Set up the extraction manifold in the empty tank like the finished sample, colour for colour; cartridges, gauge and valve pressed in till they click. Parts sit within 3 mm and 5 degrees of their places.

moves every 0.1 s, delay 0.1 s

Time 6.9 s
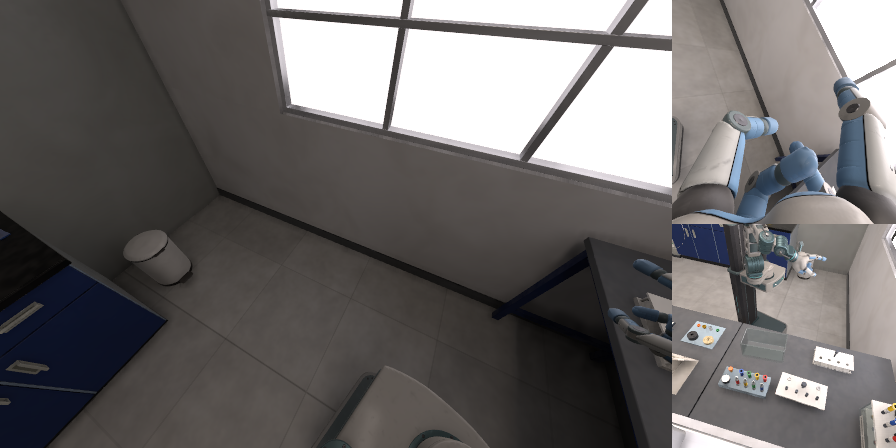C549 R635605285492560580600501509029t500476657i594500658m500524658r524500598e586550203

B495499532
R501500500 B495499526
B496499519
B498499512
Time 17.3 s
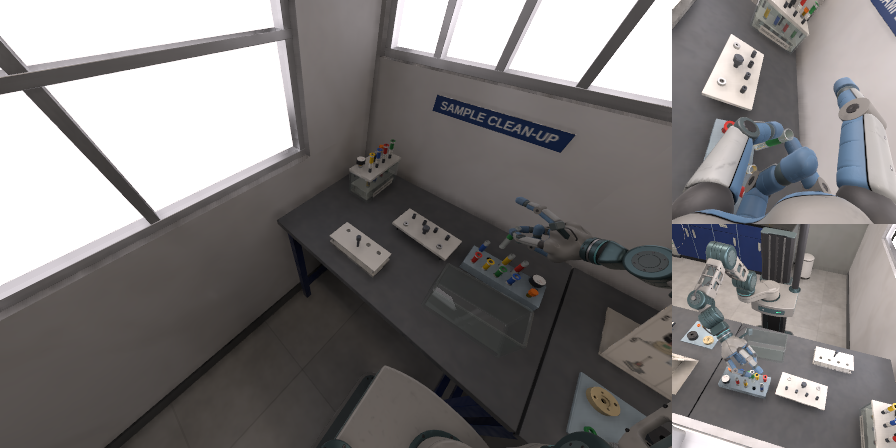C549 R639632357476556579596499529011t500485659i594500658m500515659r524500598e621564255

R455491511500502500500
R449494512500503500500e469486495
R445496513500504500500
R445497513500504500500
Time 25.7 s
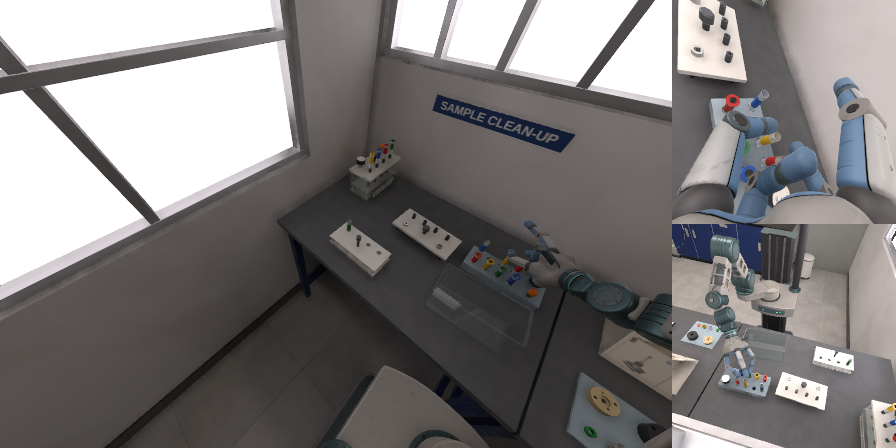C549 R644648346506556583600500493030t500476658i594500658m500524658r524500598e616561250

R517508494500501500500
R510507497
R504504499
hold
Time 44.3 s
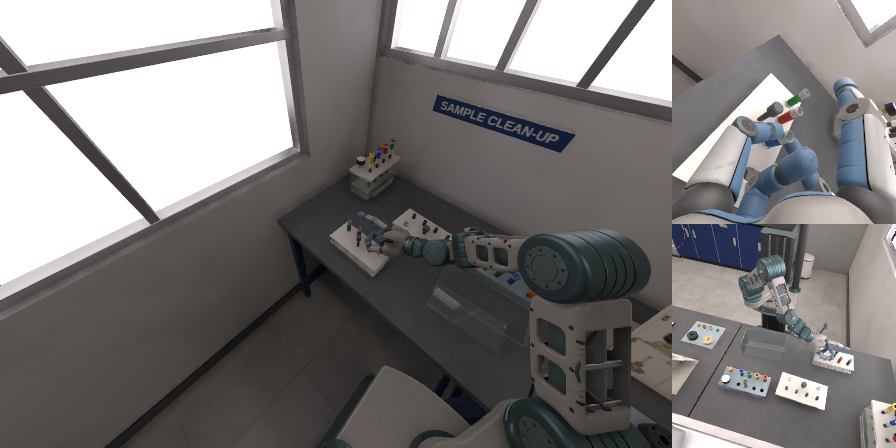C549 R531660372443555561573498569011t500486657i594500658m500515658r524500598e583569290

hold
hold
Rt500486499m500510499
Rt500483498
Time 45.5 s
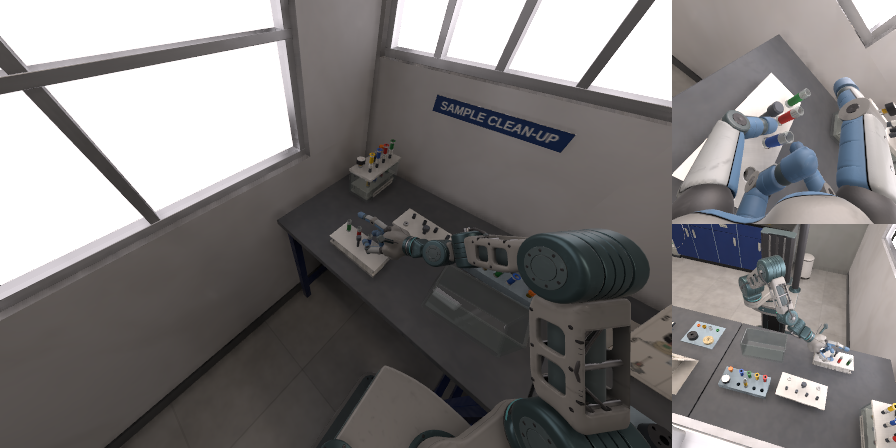C549 R531660372444555561573498569031t500475657i594500658m500525658r524500598e583569290

hold
hold
hold
R500491500
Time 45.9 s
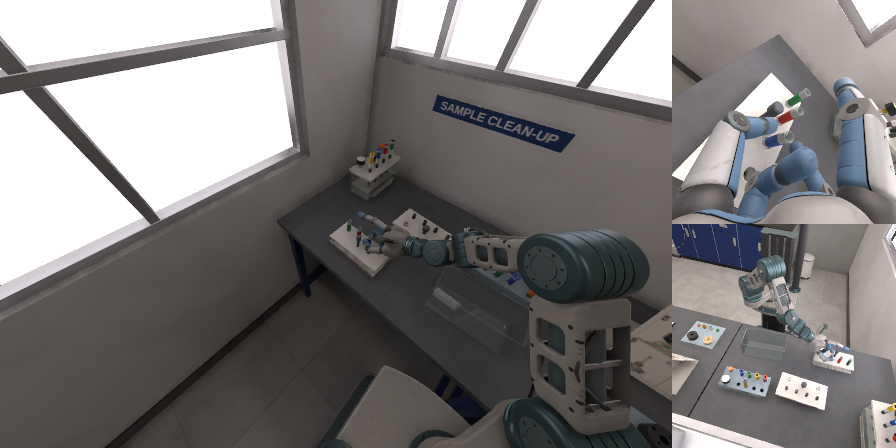C549 R531660372444555561573498569030t500476657i594500658m500524657r524500598e583569290

R501482500500501500500
R507478498500502500500
R515480496500505500500
R530483494500509500500
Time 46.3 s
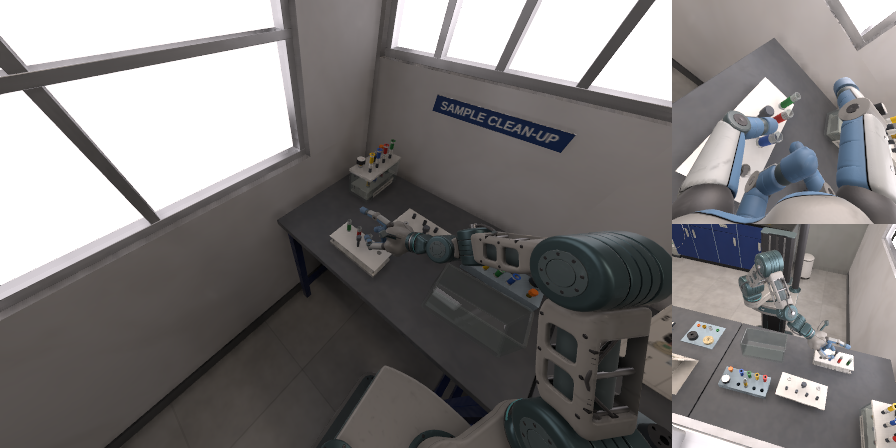C549 R534653371445555563574498567030t500476657i594500658m500524657r524500598e583566286

R542486491499513500500
R551489489499515500500
R553491489500516500500
R553494489500517500500e512494470
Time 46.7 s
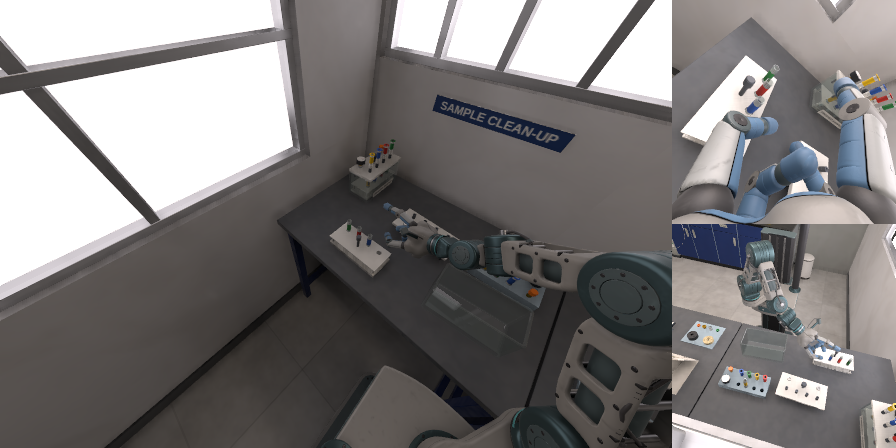C549 R552648368458556572586499551030t500476657i594500658m500524657r524500598e588560275

R553496489500517500500e510493474
R554496489500517500500e509493478
R553497490500517500500
R553498489500517500500
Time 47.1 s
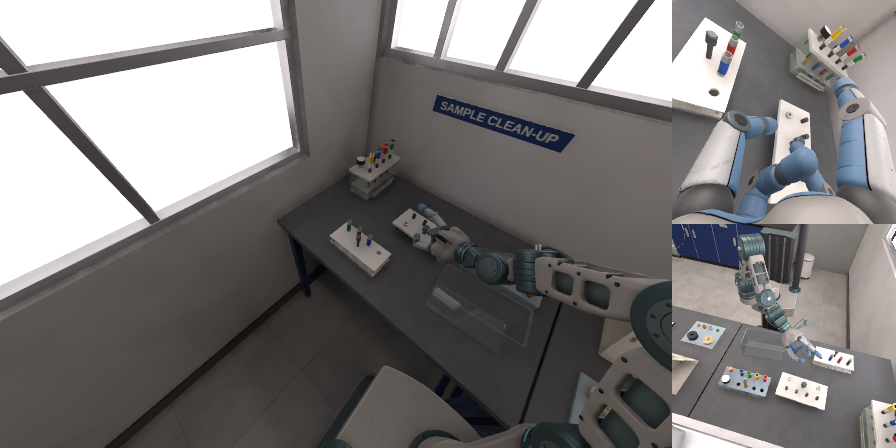C549 R576646363477555580596499528030t500476657i594500658m500524657r524500598e592557264

R554499489499518500500
R554500491499518500500
R554500490500517500500
R554501490500517500500
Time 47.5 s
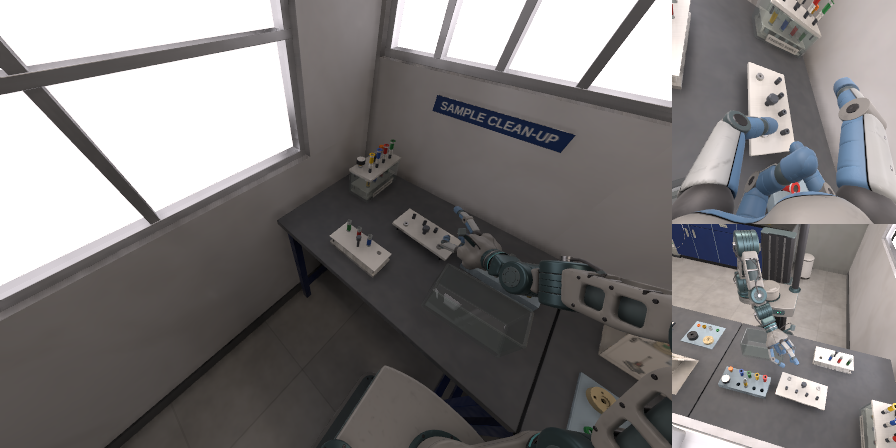C549 R599645358498556583600500503030t500476657i594500658m500524657r524500598e595555257

R554502490500517500500
R553503491500517500500
R553504490500517499500
R551505491500517499500
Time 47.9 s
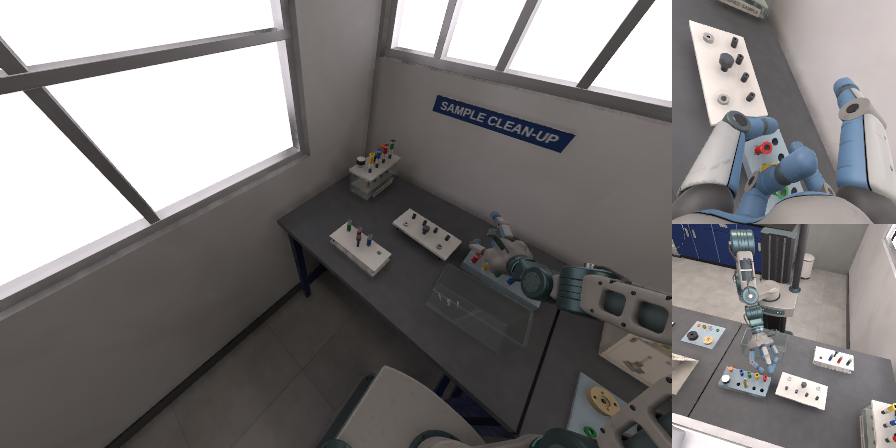C549 R623646354518556581598500478030t500476657i594500658m500524657r524500598e598555256

R546506492500515500500
R538508494499512500500
R530509494499510500500
R519509497500507500500
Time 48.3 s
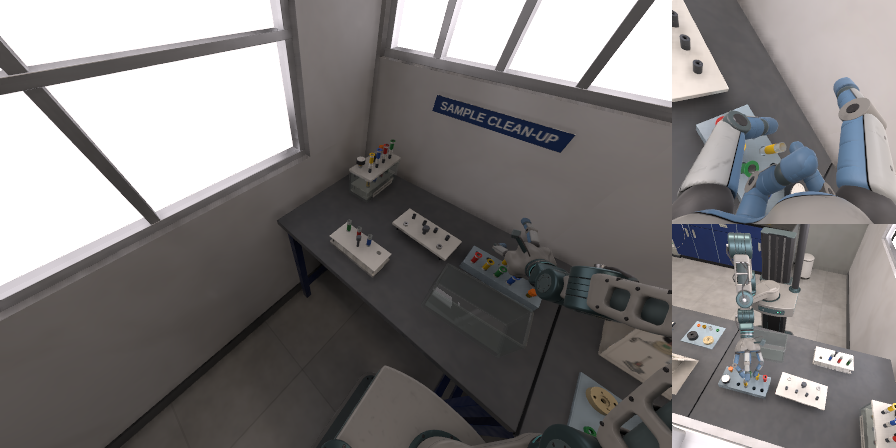C549 R640649351532556576592500461030t500476657i594500658m500524657r524500598e602557258

R510508498
R504505499
R501501500500501500500
R499500500
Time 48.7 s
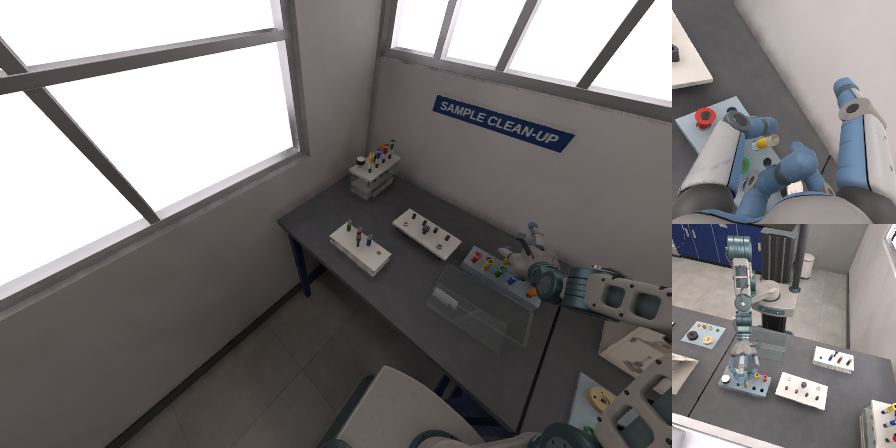C549 R646652350537556574589500455030t500476657i594500658m500524657r524500598e604558261

hold
R500501500
R500506500500500499500
R499512501
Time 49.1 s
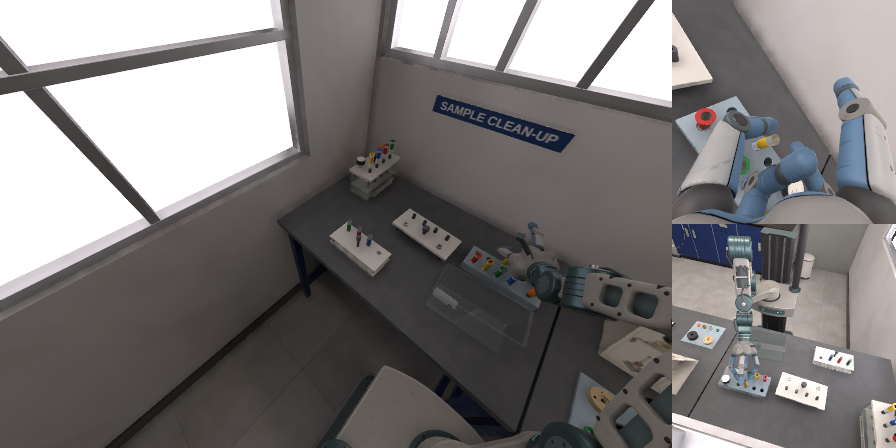C549 R646652350537556574589500455030t500476657i594500658m500524657r524500598e603558262

R499515501
R500515500e504509508
R500512499
R500508499
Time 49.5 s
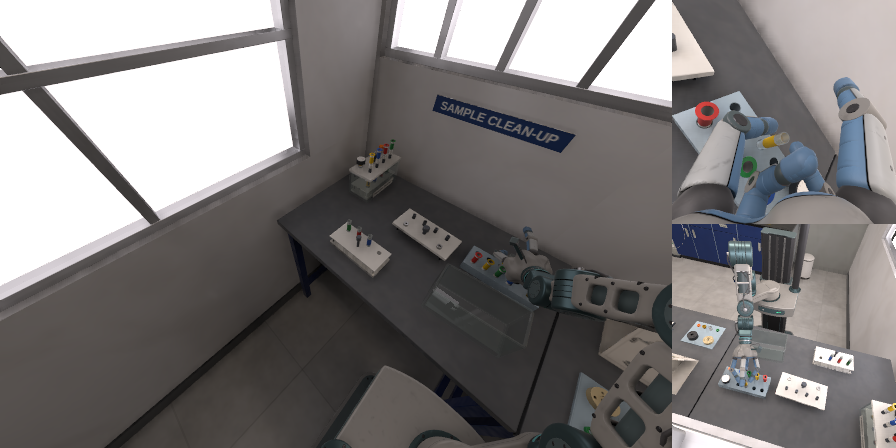C549 R646659350538556574589500455030t500476657i594500658m500524657r524500598e605561266

R500504501
hold
hold
hold
Rt500511500m500489500
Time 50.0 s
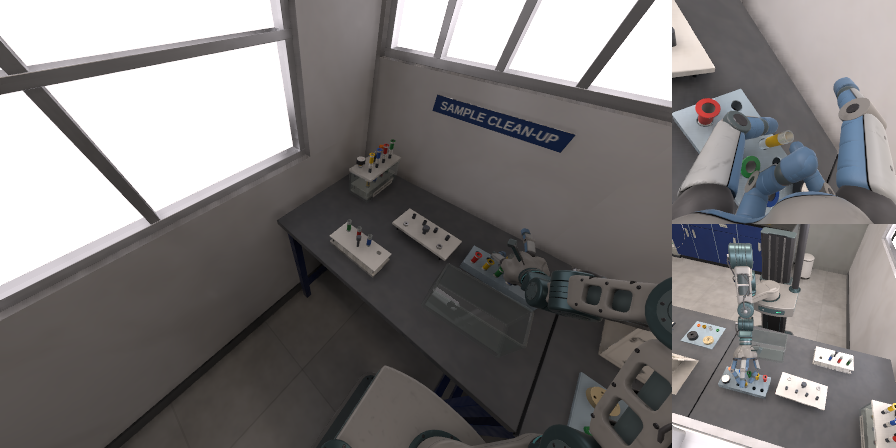C549 R646660350538556574589500455030t500476657i594500658m500524657r524500598e605562267

hold
Rt500509500m500491500
hold
Rt500503499m500495499
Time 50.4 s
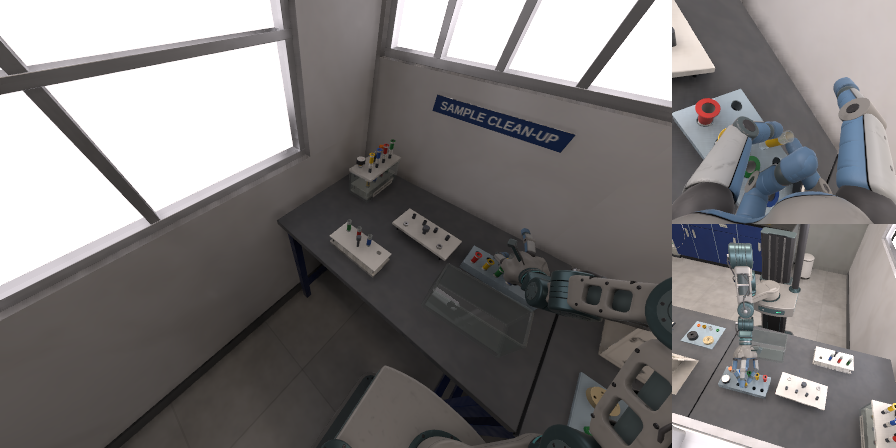C549 R646660350538556574589500455013t500485658i594500658m500516658r524500598e605562267

Rt500505498m500492497
Rt500506497m500490496
Rt500507497m500488495
Rt500508496m500487493
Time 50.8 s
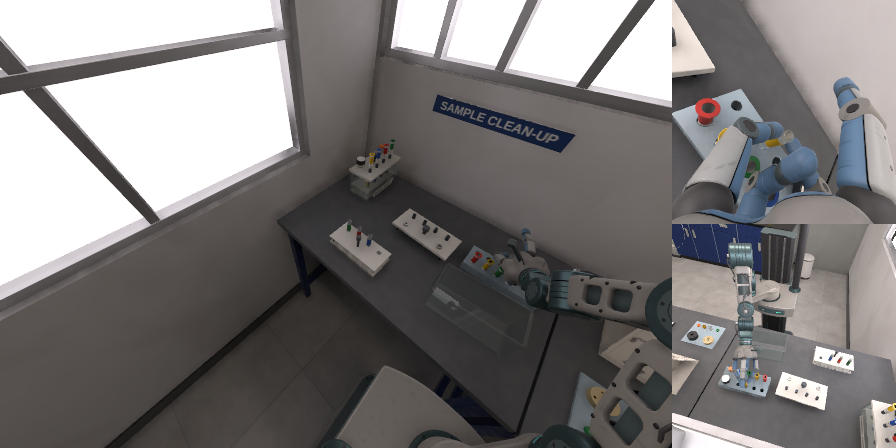C549 R646660350538556574589500455011t500485658i594500658m500515659r524500598e605562267

Rm500486492
hold
hold
R500490500
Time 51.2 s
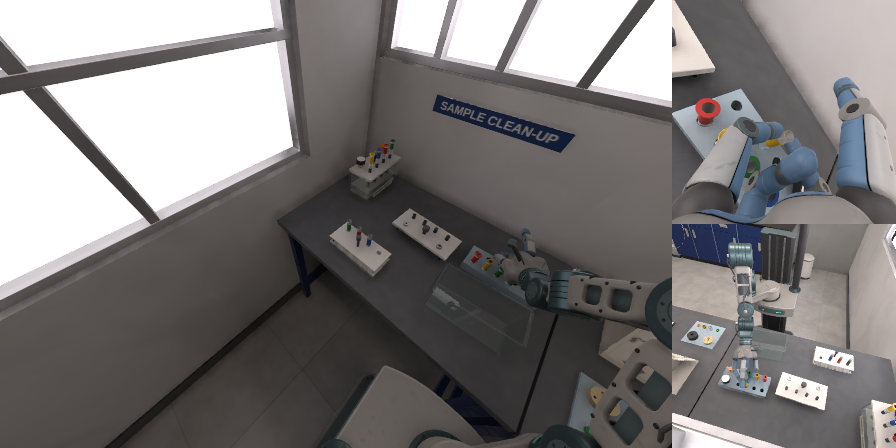C549 R646660350538556574589500455011t500485658i594500658m500515658r524500598e605562267

R500479500
R500469499
R499464499
R492465501
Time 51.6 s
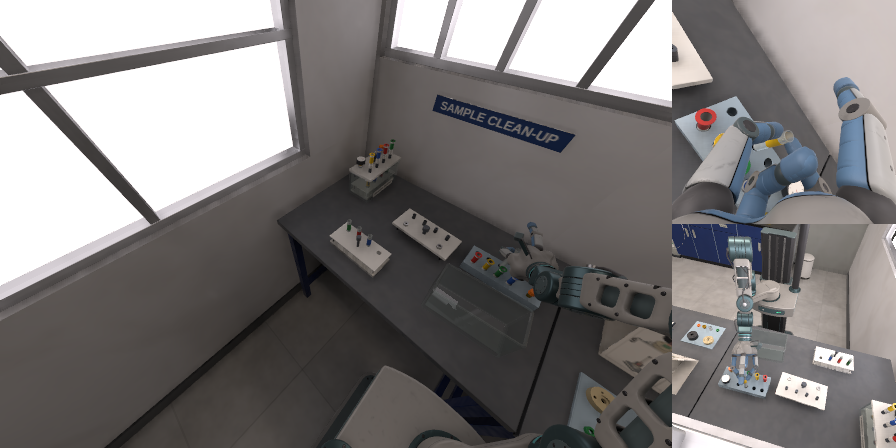C549 R646652350538556574589500455011t500485658i594500658m500515658r524500598e603559262

R483469503
R469474505500501500500
R457479505500502500500
R449484506500502500500
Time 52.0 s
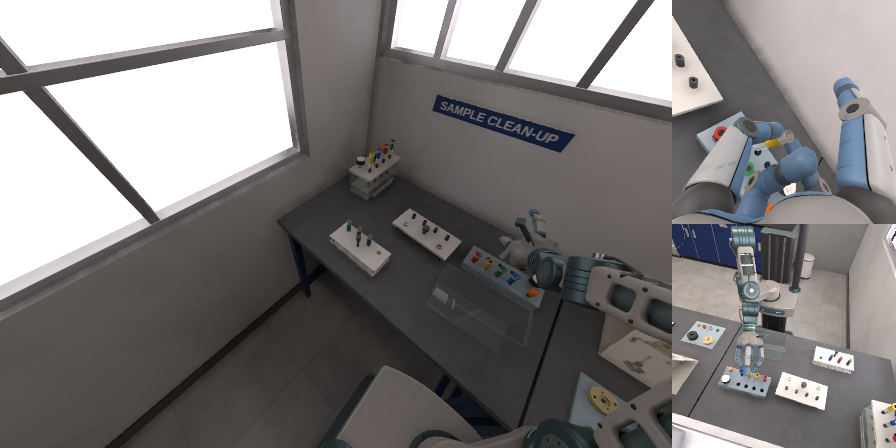C549 R636638351538556574589500454011t500485658i594500658m500515658r524500598e596553253

R447488507500502500500
R447491507500503500500
R446493507
R445495507499502499500
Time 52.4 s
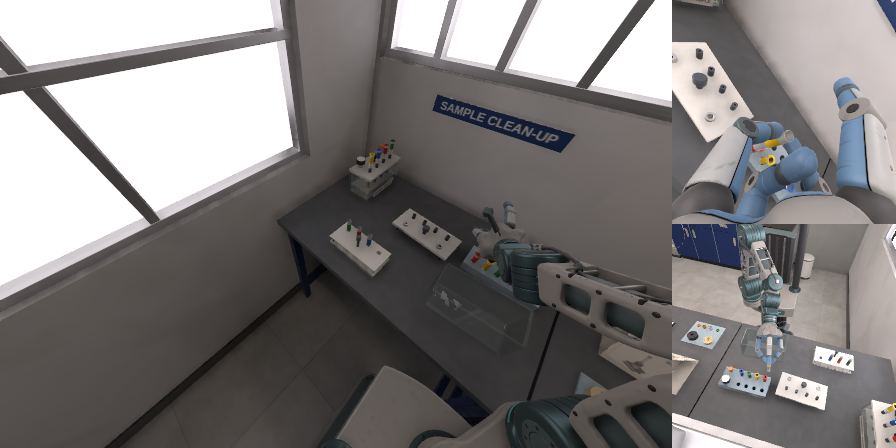C549 R614633354540556572587500451011t500485658i594500658m500515658r524500598e587550253

R446497507499502499500e481503518
R445499507500502500500
R446500506500502500500
R445501508500502500500
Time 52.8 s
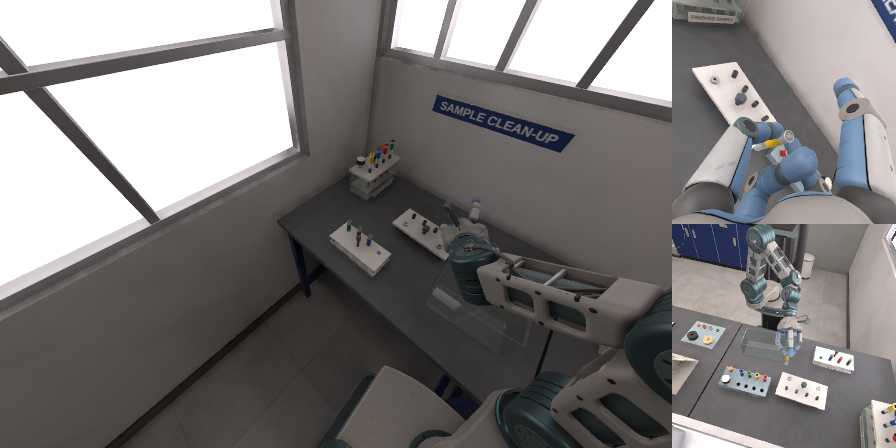C549 R591631356542556571586500449011t500485658i594500658m500515658r524500598e578551260

R445502508500502500500
R446504506500502500500
R446506506500502500500
R446508507500502499500
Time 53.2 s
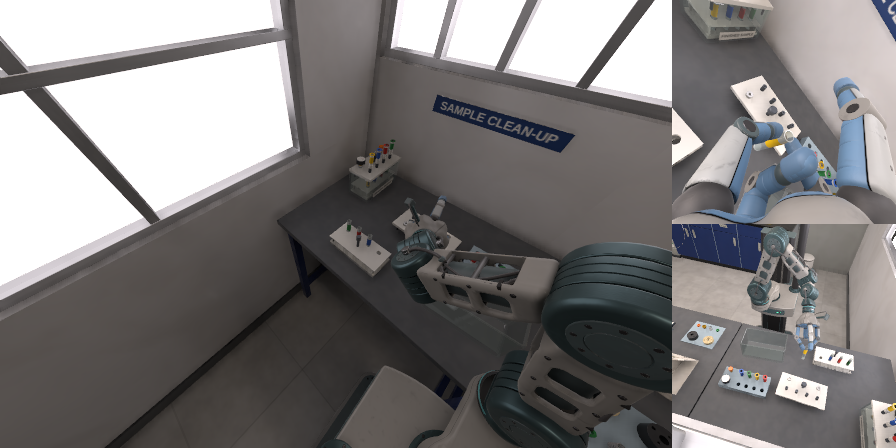C549 R568633359544556570584500446011t500485658i594500658m500515658r524500598e565553269

R448510507500502499500
R453514506500502500500
R458517505
R469519503500501500500
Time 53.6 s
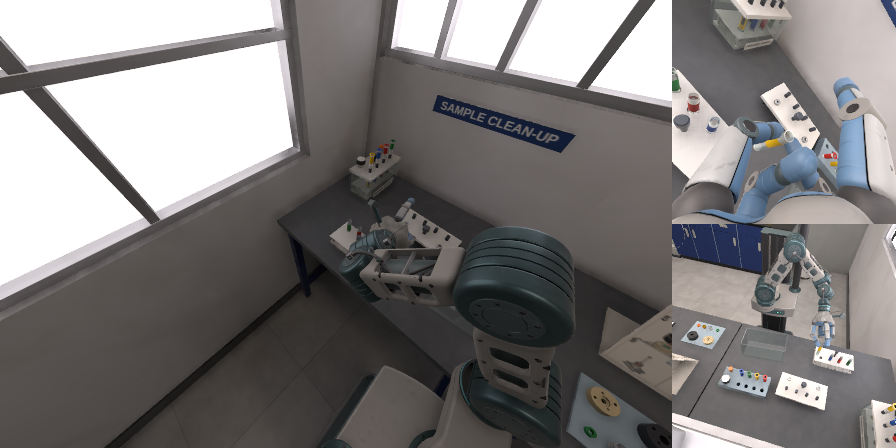C549 R549637362547556568583500444011t500485658i594500658m500515658r524500598e547558278

R479520502
R490517501
R497512500
R500506500
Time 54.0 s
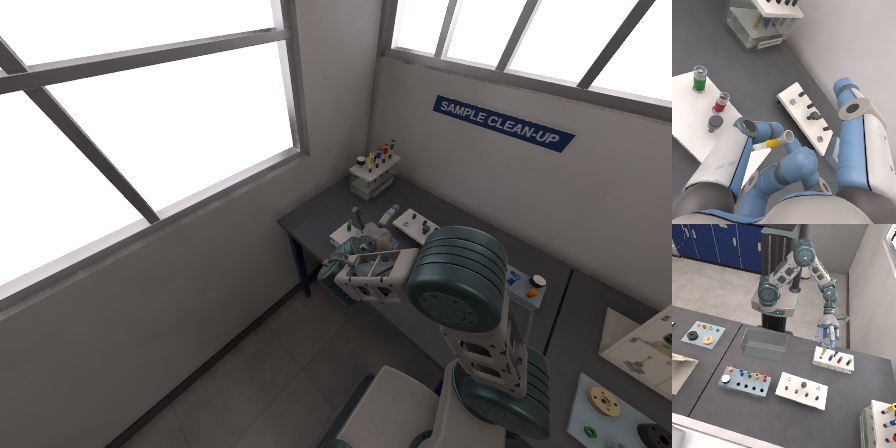C549 R539645363548556568582500443011t500485658i594500658m500515658r524500598e536563282

hold
R501500500
hold
hold
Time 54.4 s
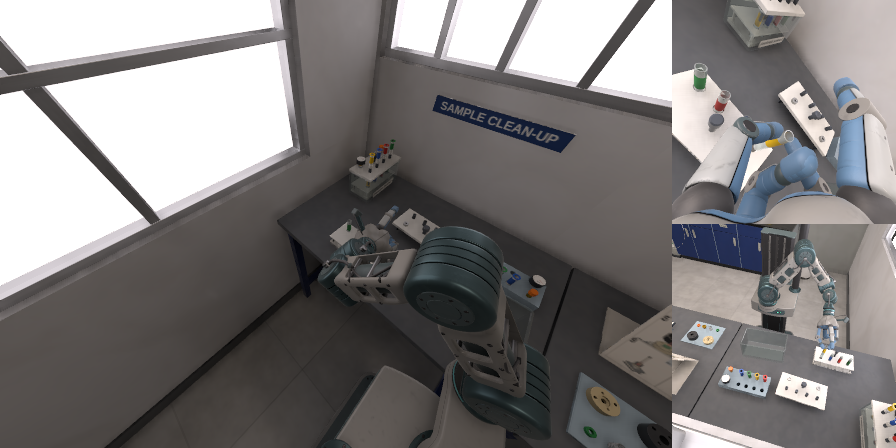C549 R539646363547556568582500443011t500485658i594500658m500515658r524500598e535564283

hold
R499505500
R499510499
R499513499
R500515500
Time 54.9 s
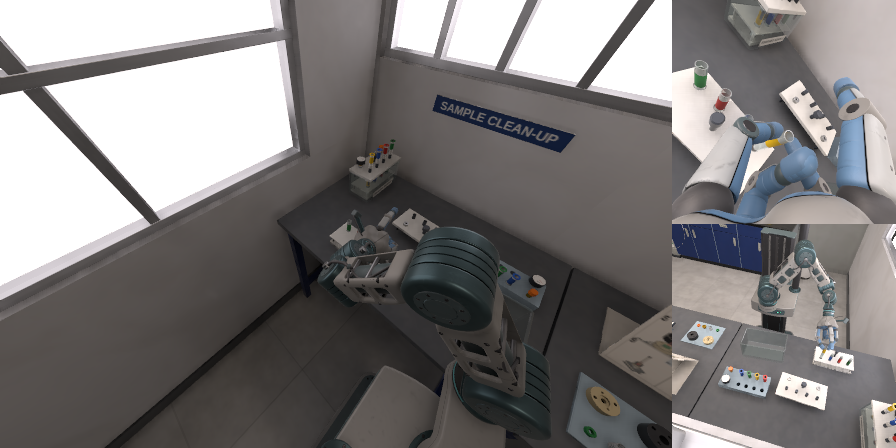C549 R538649363547556568582500443011t500485658i594500658m500515658r524500598e535565283

R500520500
R500524500
R500520500
R500513499
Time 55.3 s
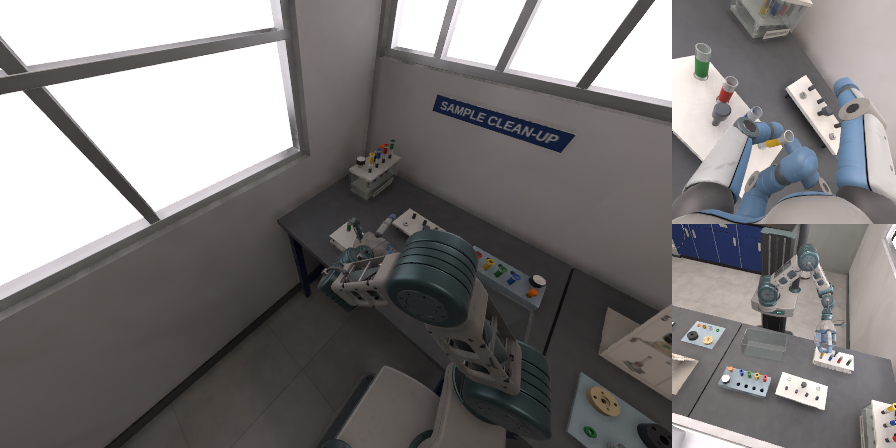C549 R538657363547556568582500443011t500485658i594500658m500515658r524500598e531569286

R501507499
R500502500
hold
hold
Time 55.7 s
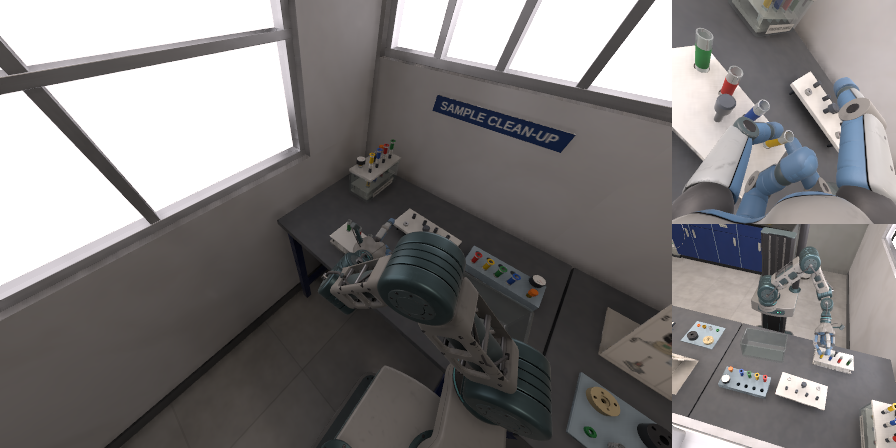C549 R538661363547556568582500443010t500485658i594500658m500515658r524500598e529571287

Rt500489500m500510500
Rt500484497m500510499
Rt500486496m500510499
Rt500491499m500508500
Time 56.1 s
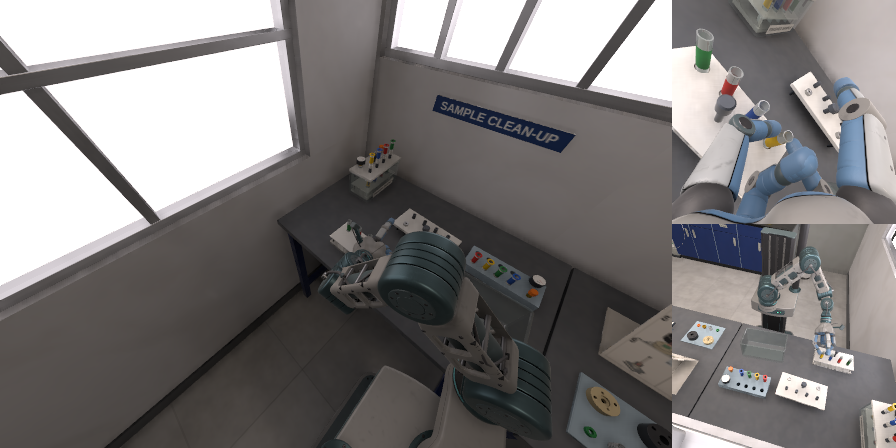C549 R538660363547556568582500443023t500478657i594500658m500519657r524500598e529571287

Rt500501502m500503501
Rt500504503m500500501
Rt500505501
Rt500504500
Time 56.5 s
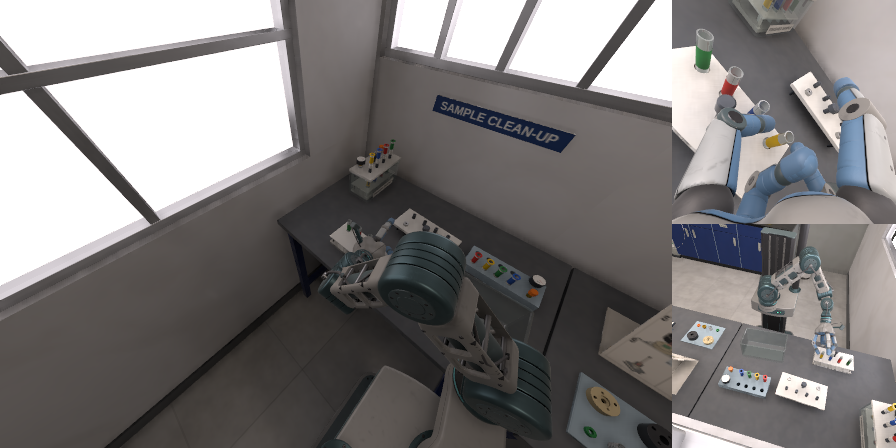C549 R538660363547556568582500443035t500472657i594500658m500526658r524500598e529571287

Rt500502500
hold
hold
R500491500
R500482500
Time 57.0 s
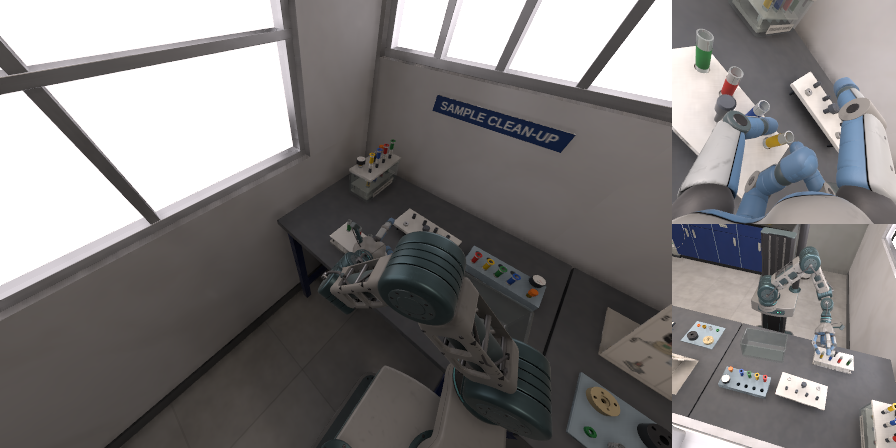C549 R538660363547556568582500443030t500476657i594500658m500525658r524500598e529571287

R499479501498501502500
R496482502495502504500
R493486504491502507500
R490489506487503509500
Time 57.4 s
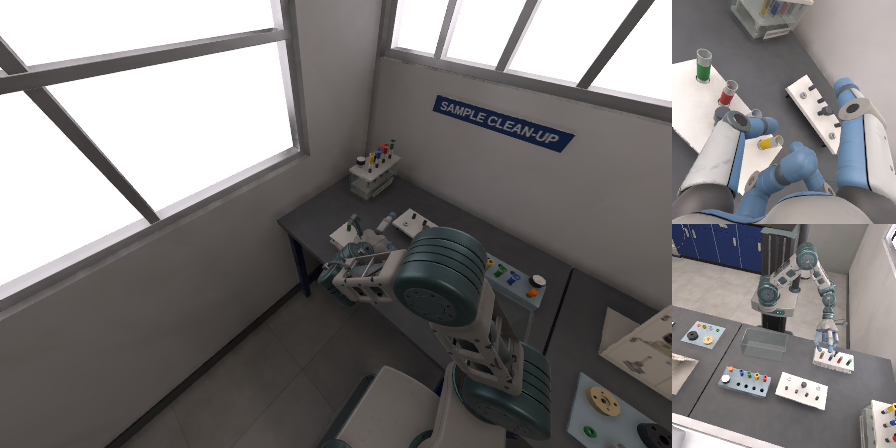C549 R538653363547560565581500442030t500476657i594500658m500525658r524500598e534566285

R489491507485504510500
R488493508485503511500
R489494507485503512500
R489495507486504512500
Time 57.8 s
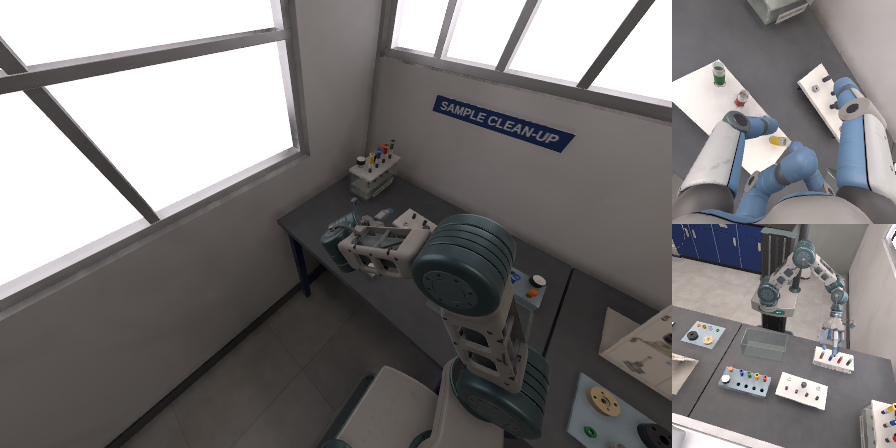C549 R533650365539578549579499438030t500476657i594500658m500525658r524500598e540562287

R489497507486504513500
R489498507485503513500
R490498508486503513500
R489499508486504513500
